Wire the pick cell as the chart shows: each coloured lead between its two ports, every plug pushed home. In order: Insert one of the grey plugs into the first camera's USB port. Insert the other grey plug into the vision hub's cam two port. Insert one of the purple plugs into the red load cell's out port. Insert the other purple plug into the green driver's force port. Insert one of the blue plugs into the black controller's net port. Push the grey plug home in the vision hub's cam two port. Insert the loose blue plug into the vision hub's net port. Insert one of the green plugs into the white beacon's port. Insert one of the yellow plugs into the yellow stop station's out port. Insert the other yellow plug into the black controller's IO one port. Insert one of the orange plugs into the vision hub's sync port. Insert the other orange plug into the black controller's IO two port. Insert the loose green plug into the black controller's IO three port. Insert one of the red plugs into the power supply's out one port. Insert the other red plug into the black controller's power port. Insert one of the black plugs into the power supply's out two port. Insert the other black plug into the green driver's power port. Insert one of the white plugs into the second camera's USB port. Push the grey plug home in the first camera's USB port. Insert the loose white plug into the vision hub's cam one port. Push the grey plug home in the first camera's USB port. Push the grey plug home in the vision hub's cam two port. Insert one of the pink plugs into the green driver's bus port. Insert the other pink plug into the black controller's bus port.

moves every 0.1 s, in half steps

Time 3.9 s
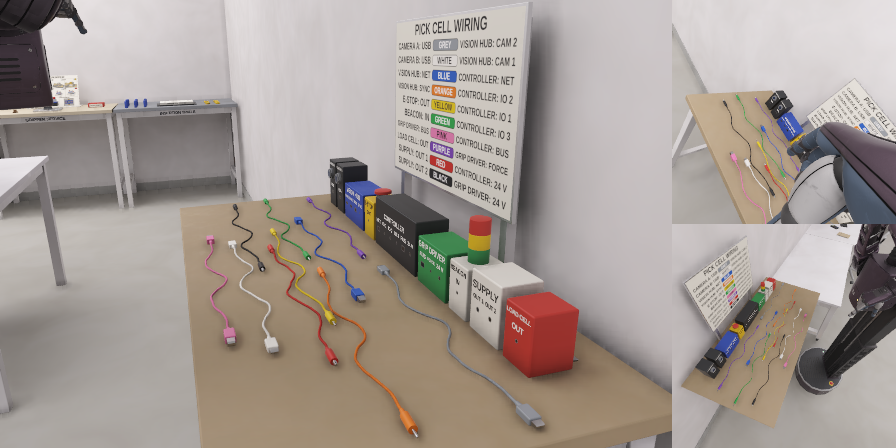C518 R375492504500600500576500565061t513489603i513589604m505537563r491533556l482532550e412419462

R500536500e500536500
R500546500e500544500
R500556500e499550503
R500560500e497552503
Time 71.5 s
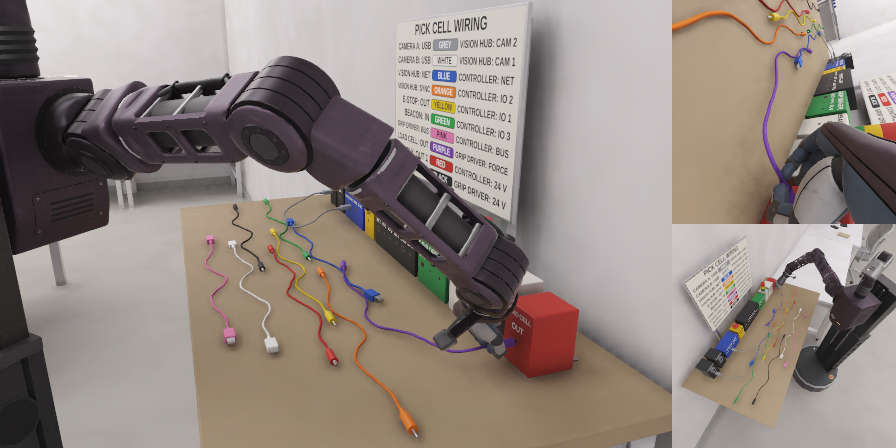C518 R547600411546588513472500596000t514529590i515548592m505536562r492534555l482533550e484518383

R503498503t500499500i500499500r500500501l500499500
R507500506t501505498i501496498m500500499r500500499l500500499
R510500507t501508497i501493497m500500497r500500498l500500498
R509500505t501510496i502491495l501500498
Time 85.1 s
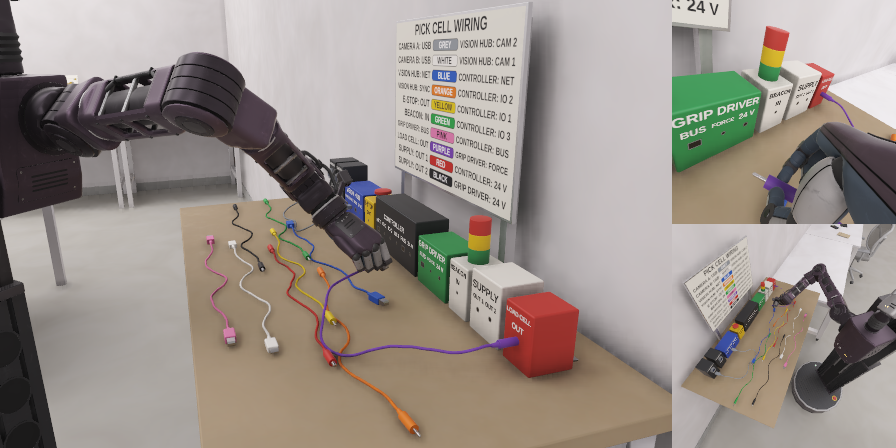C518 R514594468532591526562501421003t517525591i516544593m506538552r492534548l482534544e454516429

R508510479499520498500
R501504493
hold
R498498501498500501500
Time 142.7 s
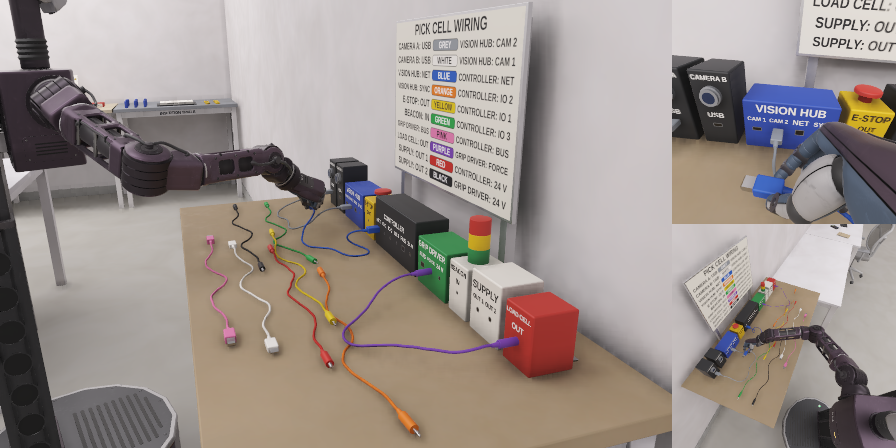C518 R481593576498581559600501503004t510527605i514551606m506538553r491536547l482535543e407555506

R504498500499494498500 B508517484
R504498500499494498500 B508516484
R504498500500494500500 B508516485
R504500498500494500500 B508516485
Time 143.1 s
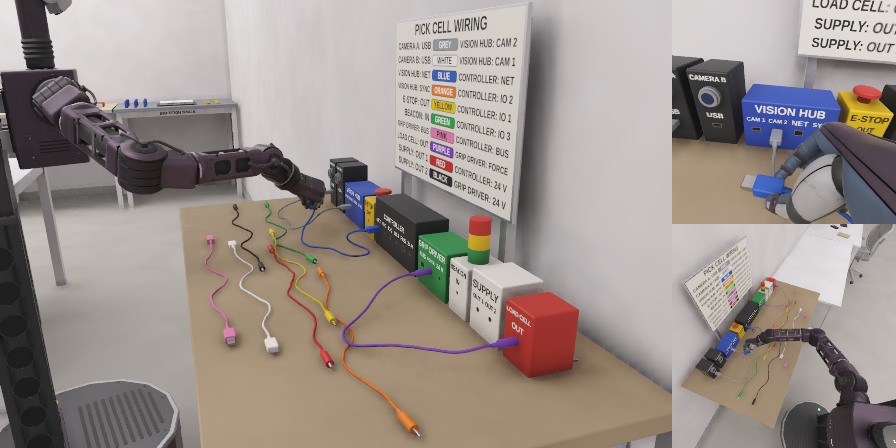C518 R482593575498581559600500503005t510527605i514551606m506538553r491536547l482535543e403555510

R504500498500494500500 B508516485
R503498501500492500500 B508516485
R503498501500494500500 B508516485
R503498501500494500500t504515495 B508516485
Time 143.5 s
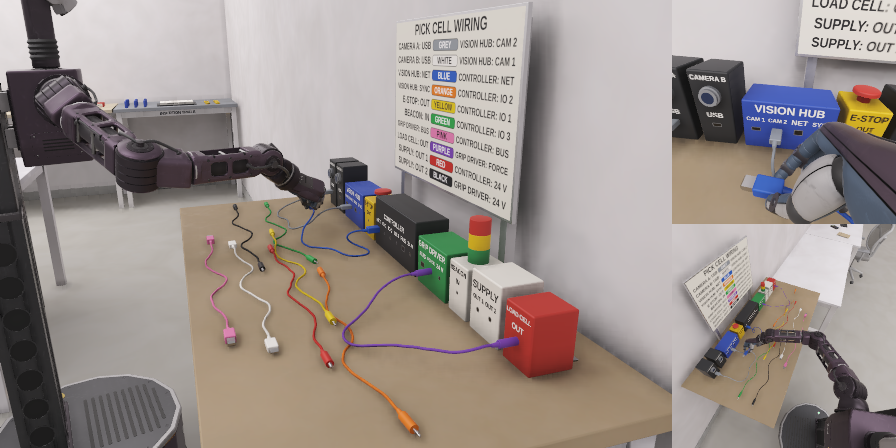C518 R481593575498581559600500503005t510527605i514551606m506538553r491536547l482535543e401555515

R504500498500494500500 B508516485
R503500501500494500500 B507515486
R503498501500494500500 B507515487
R503498501500494500500 B507514487
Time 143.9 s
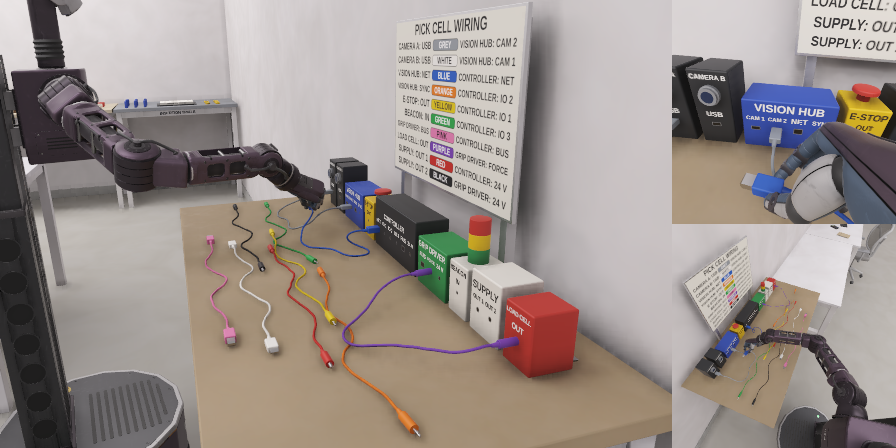C518 R481593575498581559600500503005t512527605i514551606m506538553r491536547l482535543e398555519

R504498500499494498500 B507514487
B506513487
R502498499500496500500 B506513488
R500498500500496500500 B506512489
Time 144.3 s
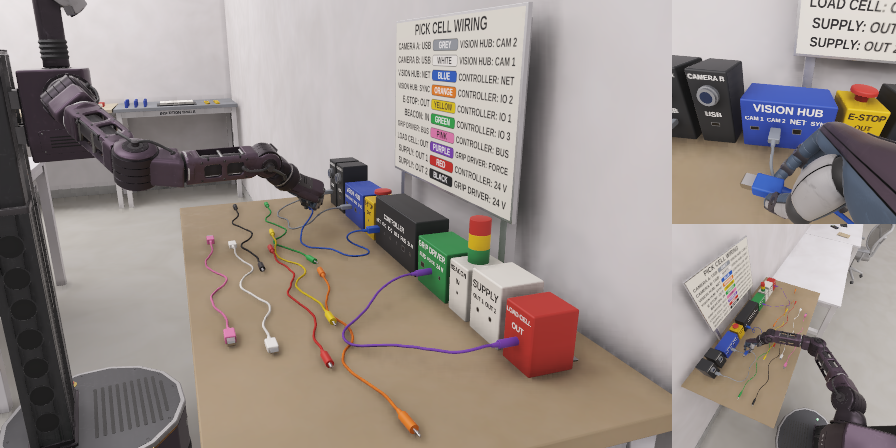C518 R481593575499581559600500502005t512527605i514551606m506538553r491536547l482535543e396556523

R502498499500494500500 B506511490
B505510490
R503498501500496500500 B504510491
R500498500500496500500 B504509491
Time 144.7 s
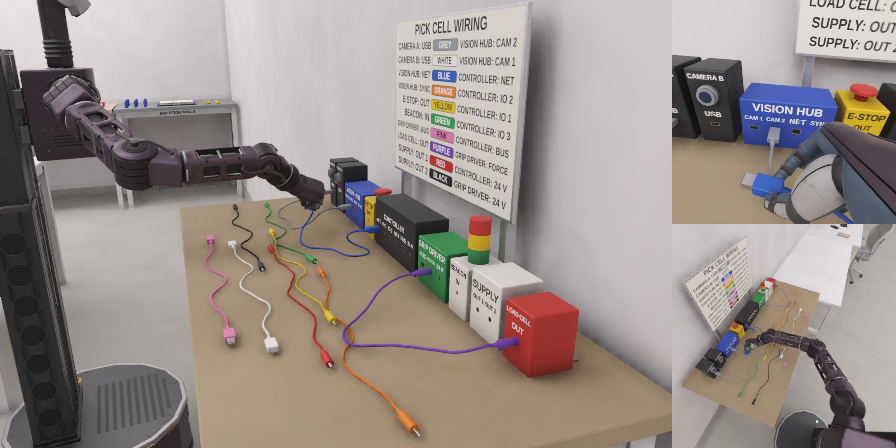C518 R481593575498581559600500502005t512527605i514551606m506538553r491536547l482535543e395556527

R501498502 B504508492
R500498500500498500500 B504507493
R503500501500498500500 B503507494
B503506495
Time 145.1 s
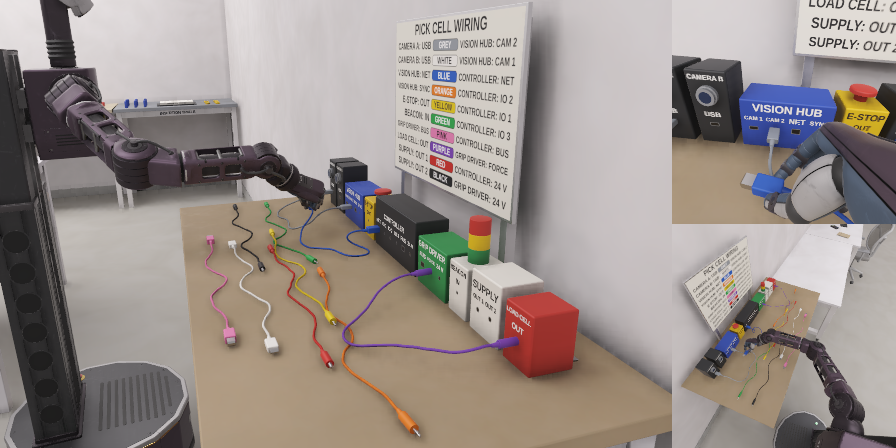C518 R481593574499581559600500502005t512527605i514551606m506538553r491536547l482535543e394556529

R499498503500498500500 B502505496
R498498501 B502503497
R498498501500498500500 B501502498
B501501498
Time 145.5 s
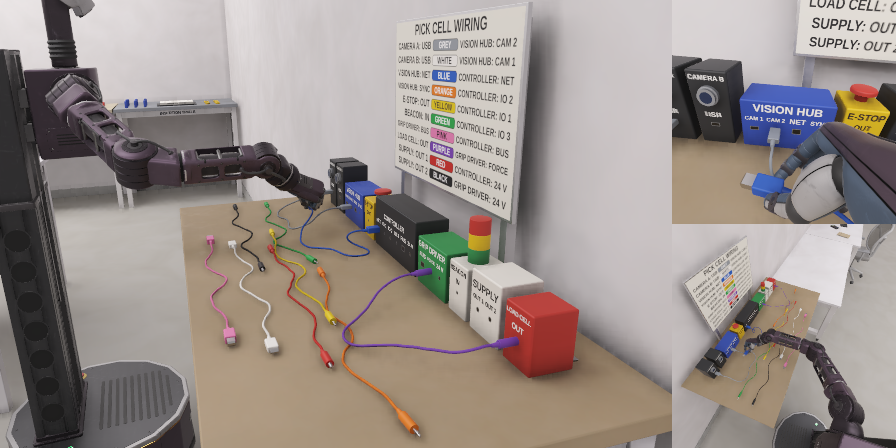C518 R481593575498581559600500503005t512527605i514551606m506538553r491536547l482535543e394557531

hold
R498498501
hold
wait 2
R498496501498514501500
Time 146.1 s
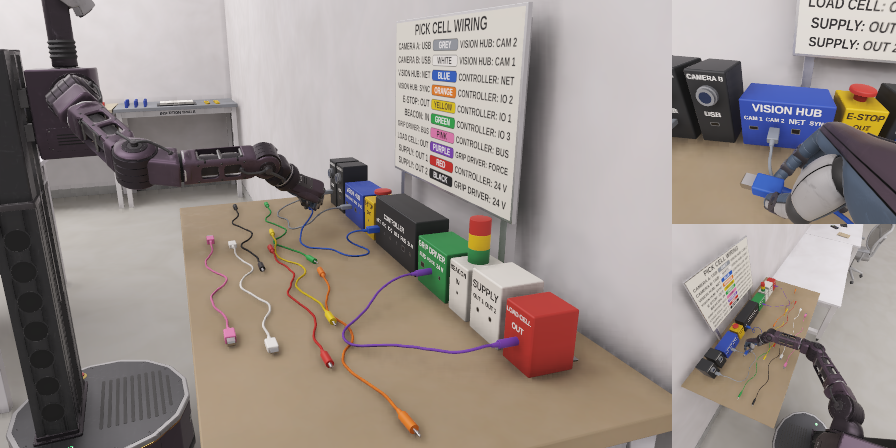C518 R481593574498581559600500502005t512527605i514551606m506538553r491536547l482535543e394557531

R497496499498530501500
R496494500497548499500
R496492500499558498500
R497492503501564497500t502517494i502484494
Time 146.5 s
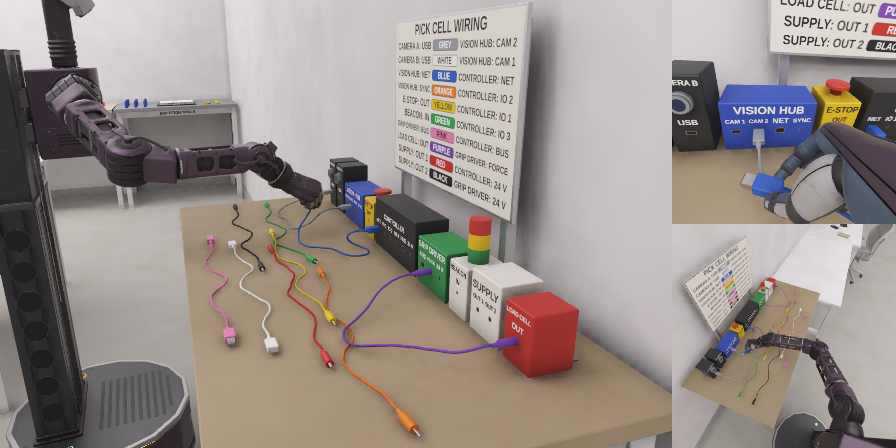C518 R481593574513582556597500476005t512527605i514551606m506538553r491536547l482535543e391555527

R499492503502566499500t503520493i503481492
R501494502502566499500t503523491i503478490
R500494500500566500500t504525490i503475489
R501498502499566498500t505527488i501473487
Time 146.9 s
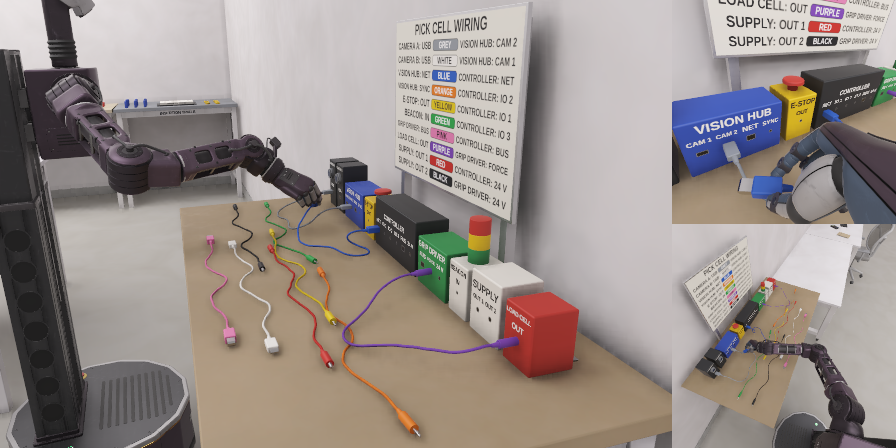C518 R482592573536581546578500438003t509528604i517550606m506538553r491536547l482535543e391560530

R501498502499564498500t508529486i502471484
R499500503500552500500
R499500503500536500500
R499500507500526500500i505471485e519498522
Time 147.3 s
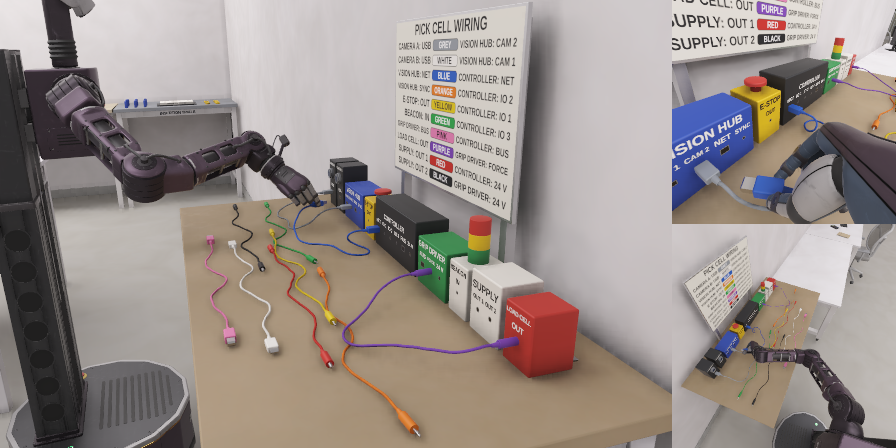C518 R483591573550581531553500415004t510528604i514550606m506538553r491536547l482535543e394566538

R500500509500522500500t507523491i503478490m500500499e533450500
R500500509500522500500t507515495i502486494e546408490
R500502500501524502500t506516495i501485494e549390491
R498502496501526502500t506519493i501481492e547392507
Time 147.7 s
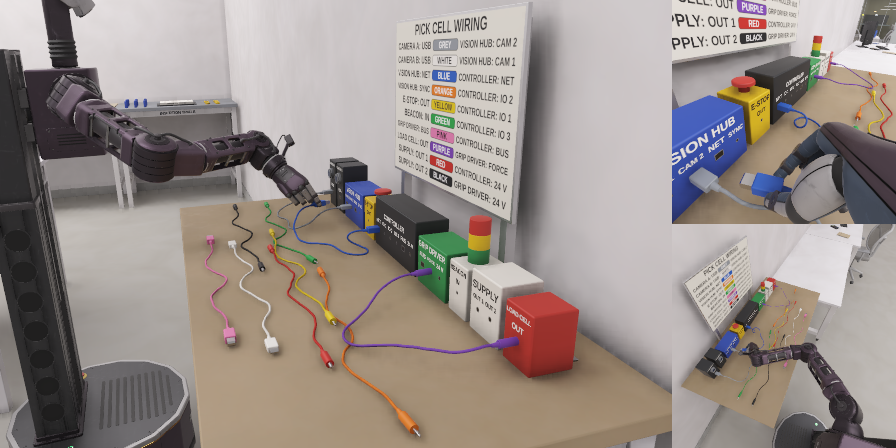C518 R483592574555580524540500408004t513528605i514552606m506538552r491536547l482535543e402553538

R498502495499526503500t504522491i504478490e541402519
R498498495498518501500t503525490i505475489e527430516
R497498497t502527488i506473487
hold
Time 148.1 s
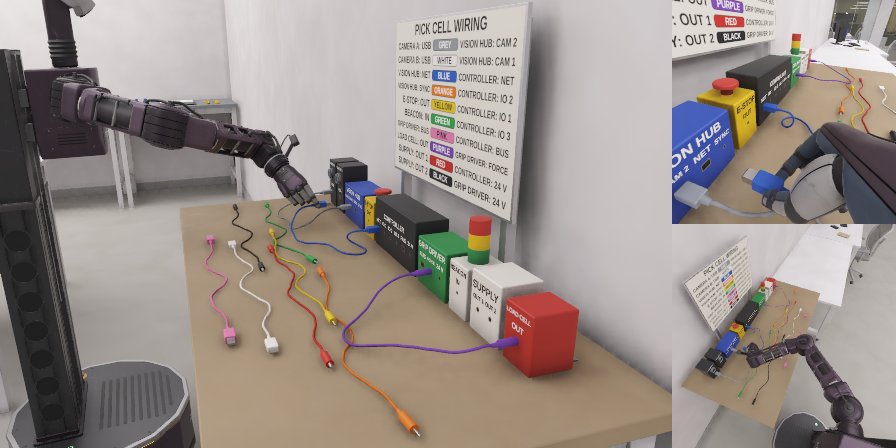C518 R484592573557580516528500404004t515528605i513551606m506538552r491536547l482535543e408539541

Rt500518493i504481492
Rt499514496i502485495
R503500501i501484494
R514506502499498503500t503514496
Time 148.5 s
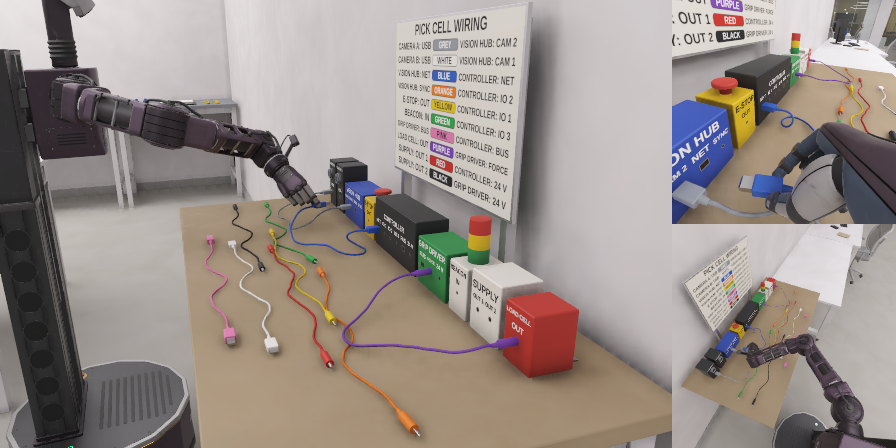C518 R484592573557581516528500404004t511527605i514551606m506538552r491536547l482535543e408539541

R526512504499496503500t505515495
R539518504499494503500
R542520505499492503500t504516494
R537516505t503519493i503481493
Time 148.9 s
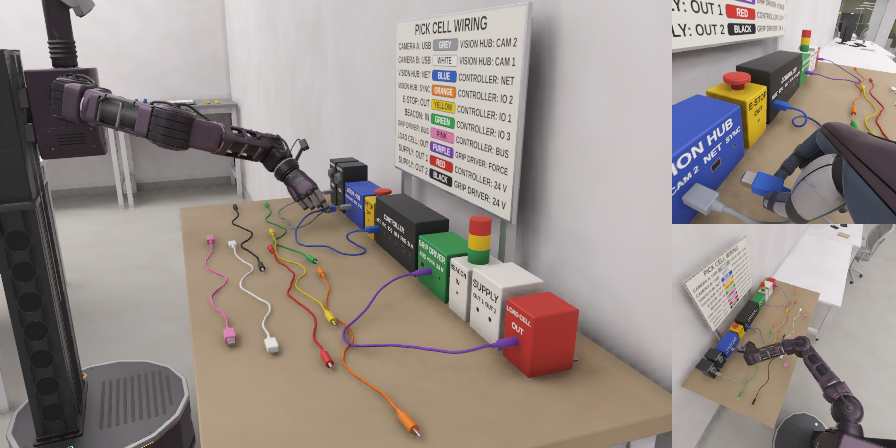C518 R490595573554582518531500405005t513527605i514551606m506538552r491536547l482535543e410541546

R526510504500496500500t503522491i503478490
hold
R502500499500498500500t503514495i497485494
Rt505514495
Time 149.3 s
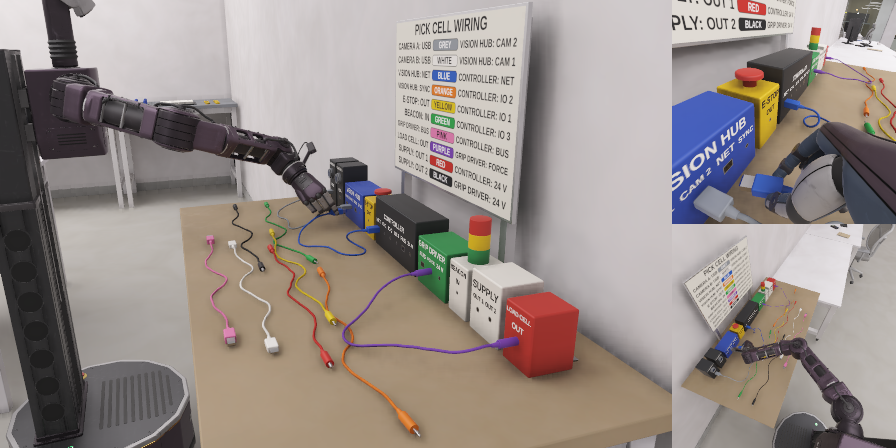C518 R494597574554582519533500406004t511527604i515551606m506538552r491536547l482535543e411542548

Rt505515495
Ri502486495
hold
Rt500516495
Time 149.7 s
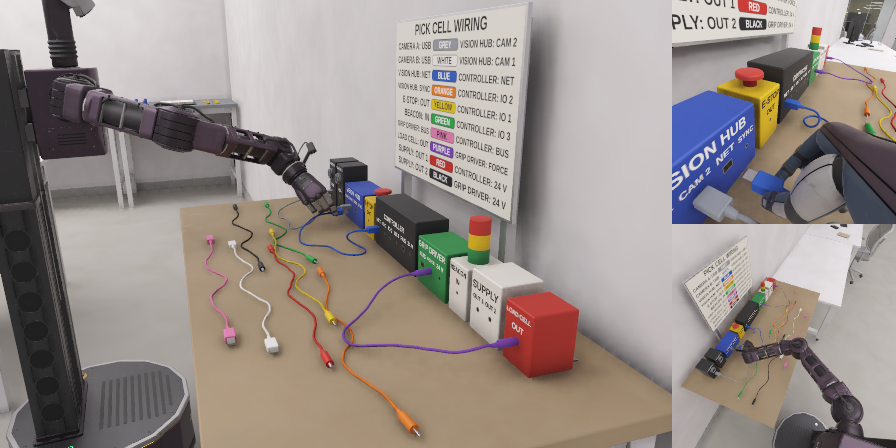C518 R494597573553582519534500406005t514527605i513551606m506538552r491536547l482535543e411542548

R502496504
R510496507
R517496508499502498500
R519498507
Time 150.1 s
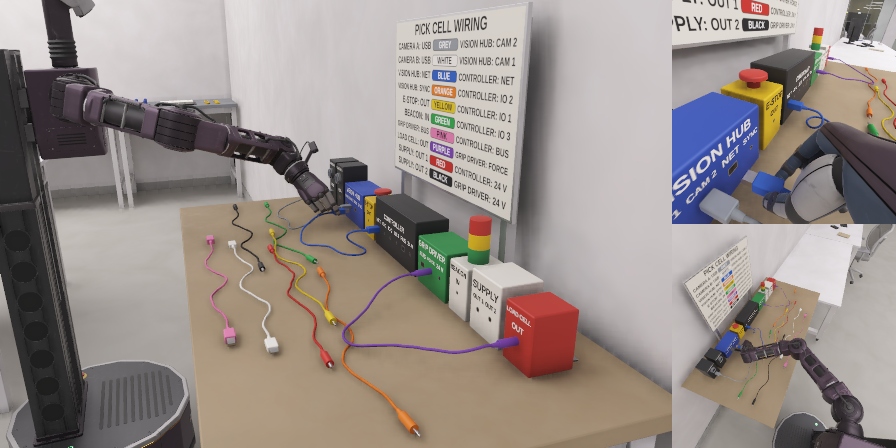C518 R496597574554582519533500406005t513527605i513551606m506538552r491536547l482535543e412542550

R516498506
R511498504500502500500
R506496504
R504496505
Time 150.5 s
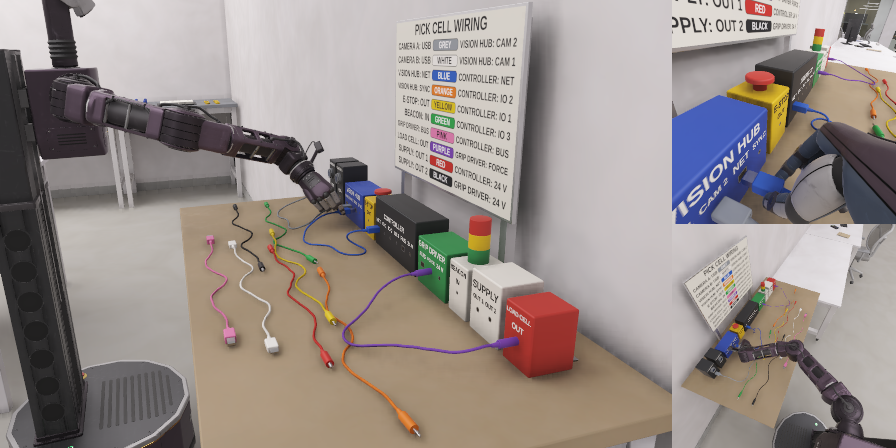C518 R499597575554582518532500405005t513527605i513551606m506538552r491536547l482535543e413543553

R504498505
R506498504
Rt500515495i503485495
hold
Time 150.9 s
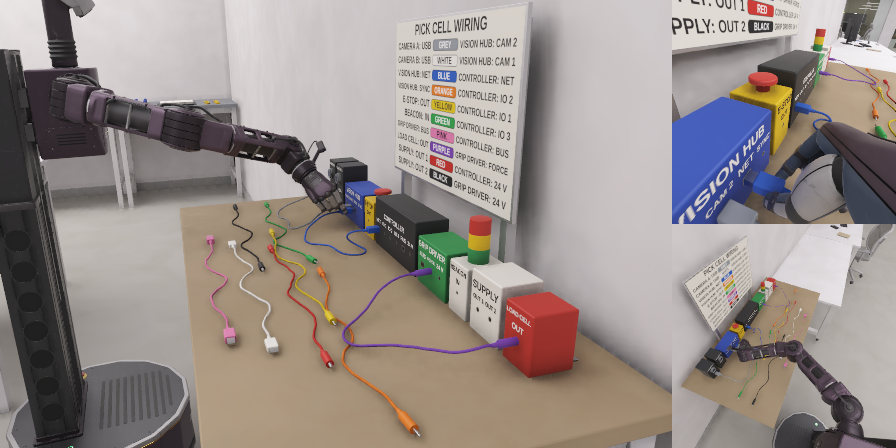C518 R500597575554582518532500405005t512527605i513551606m506538552r491536547l482535543e414543554

Rt501518494i503481493
Rt501520493i503478491m500500501
Rt502523491i504476489
Rt502521492i504477490
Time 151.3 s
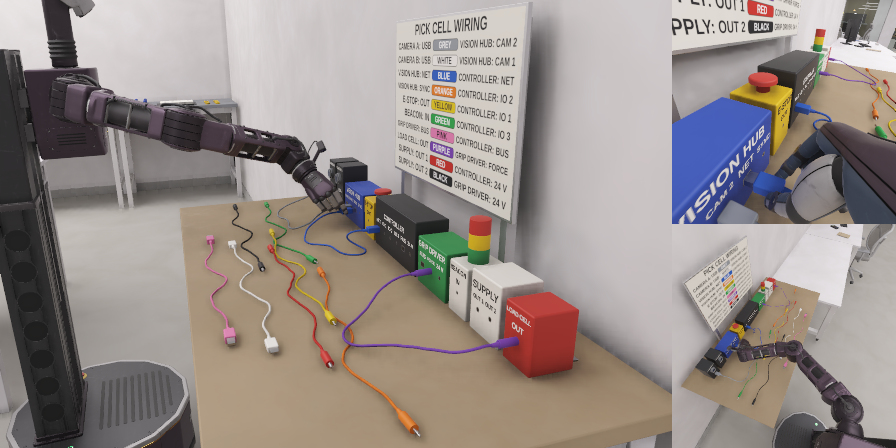C518 R500597575554582518532500405004t512528604i514552606m506538553r491536547l482535543e414543554

R500500504t503523491i504475489
R501500506t503525490i504473487
R502500510500500500500t503527488i504471485
R504500509502504499500
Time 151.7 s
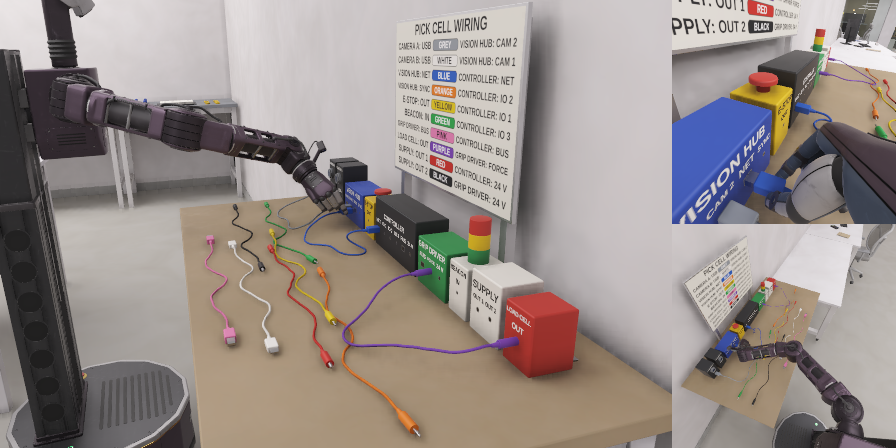C518 R500597575554582518531500405004t511528604i513552606m506538553r491536547l482535543e414543555

R507500510503506501500
R508500512503506501500
R510500513503504501500
R510502513502504499500
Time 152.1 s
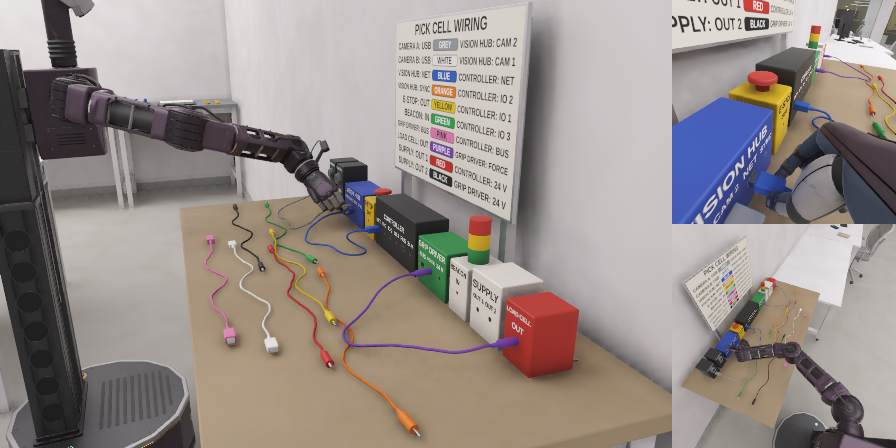C518 R501597576554582516527501404003t511529604i514552606m506538553r491536547l482535543e415544558

R510500513504504498500t505525489i505472486
R511502515502504499500
R514502516503502501500
R516502515
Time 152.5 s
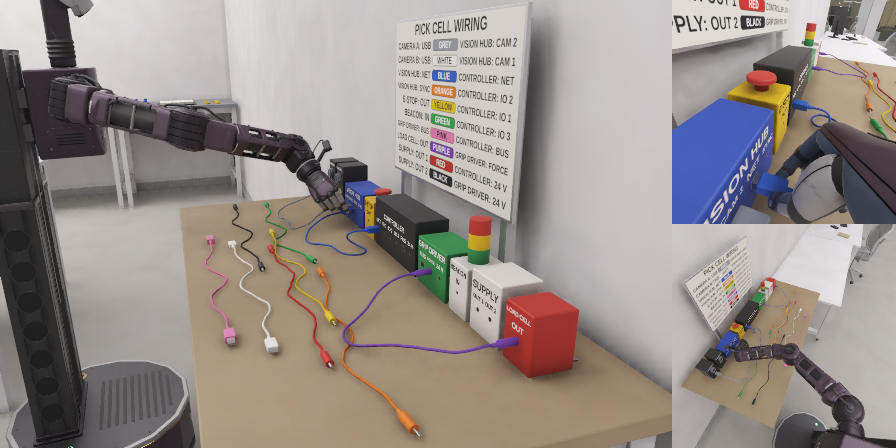C518 R502597576555582515524503403003t509529604i513552606m506538553r491536547l482535543e416544561

R517502514502500499500
R518502516
hold
hold
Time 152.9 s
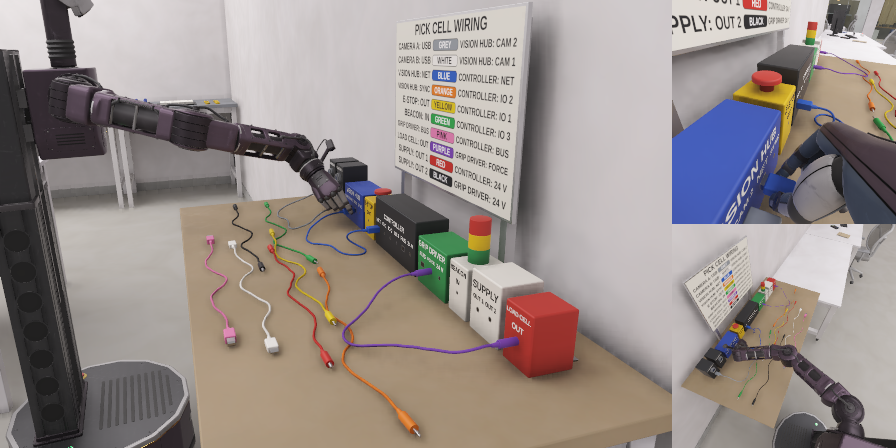C518 R504597577555582515523503403003t508530604i513553606m506538553r491536547l482535543e416544563

Rt509524490
hold
hold
R504502509500496500500t509526488i506469484
R502500505497492499500t509525489i506470485e499492492
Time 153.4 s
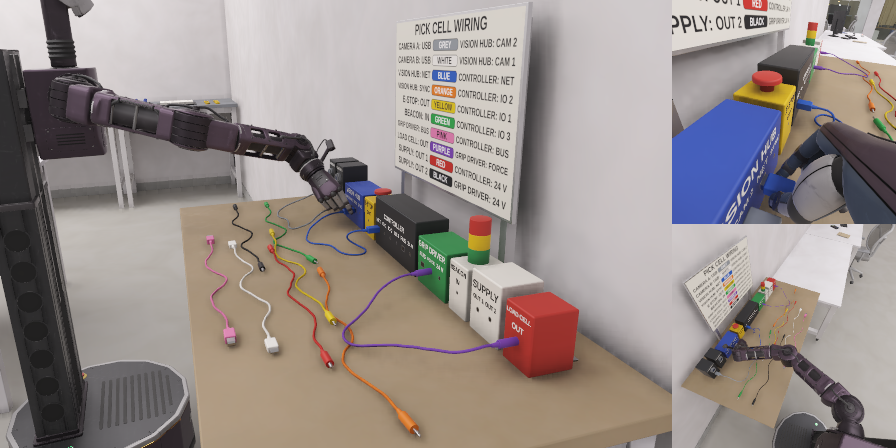C518 R504597577555582516524503403003t509530604i513553606m506538553r491536547l482535543e416544563

R500500504497490499500t504512496i502485495
Rt499500500i500501500
Rt499498500i500503500
Rt500496500i500504500
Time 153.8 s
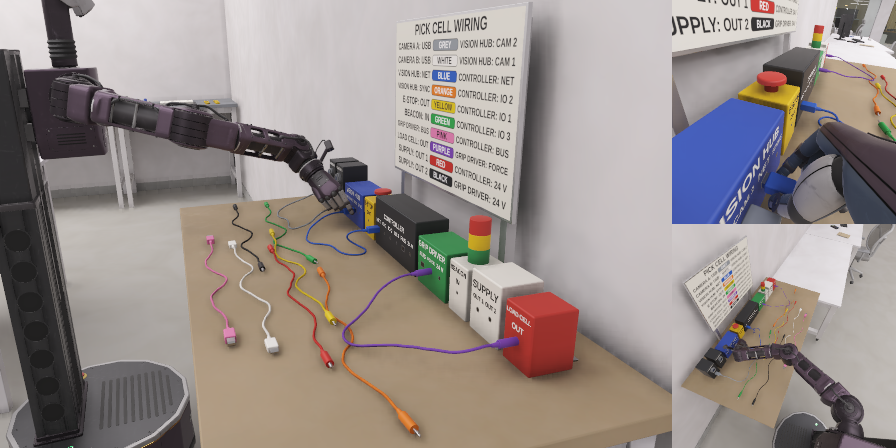C518 R504597577554582517527502404006t508529604i512556606m506538553r491536547l482535543e416543562

Rt500495500
hold
Rt500494501
Rt500494501
